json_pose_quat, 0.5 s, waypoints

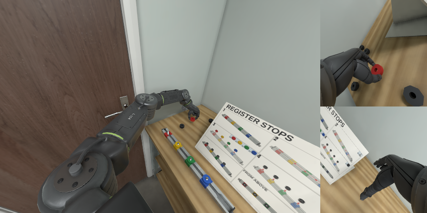R 436 -295 312, 0 0 -100, 100 0 0, 81, tips 13 -10 103, 18 89 104, 3 90 105, -11 90 102, -24 88 86. L 676 306 53, 0 0 -100, -69 72 1, 16, tips 13 -18 104, 13 -57 106, 6 -37 57, -8 -33 51, -17 -33 46. Base. Camera 116 63 549, 58 59 -57, 71 -70 0
{"right": {"position": [0.436, -0.295, 0.312], "rotation": [0.001, -0.707, -0.707, 0.001], "gripper": 0.081, "thumb": [0.013, -0.010, 0.103], "index": [0.018, 0.089, 0.104], "middle": [0.003, 0.090, 0.105], "ring": [-0.011, 0.090, 0.102], "little": [-0.024, 0.088, 0.086]}, "left": {"position": [0.676, 0.306, 0.053], "rotation": [0.001, 0.372, -0.928, -0.003], "gripper": 0.016, "thumb": [0.013, -0.018, 0.104], "index": [0.013, -0.057, 0.106], "middle": [0.006, -0.037, 0.057], "ring": [-0.008, -0.033, 0.051], "little": [-0.017, -0.033, 0.046]}, "base": [0.000, 0.000, 0.000]}

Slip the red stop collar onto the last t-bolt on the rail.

{"right": {"position": [0.436, -0.296, 0.312]}, "left": {"position": [0.605, 0.316, 0.099], "rotation": [0.003, 0.181, -0.984, 0.000], "gripper": 0.001, "thumb": [0.014, -0.032, 0.102], "index": [0.014, -0.044, 0.103], "middle": [0.006, -0.037, 0.054], "ring": [-0.008, -0.034, 0.048], "little": [-0.017, -0.034, 0.044]}}
